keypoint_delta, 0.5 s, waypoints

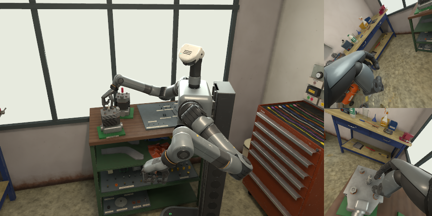R -378 766 1614, 13 95 -28, -98 9 -15, 9, tips 17 29 124, 25 64 125, 6 44 75, -13 40 66. L -18 672 740, 0 100 0, 97 0 -25, 10, tips 18 -28 107, 26 -65 109, 6 -44 75, -13 -40 67. Camera 957, 1 43 90, 100 -2 0

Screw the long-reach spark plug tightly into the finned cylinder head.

R514497465491505513500504515t501500500i500500500m500500500r500500500 L500501498496500502505500500t500500500i500500500m500500500r500500500
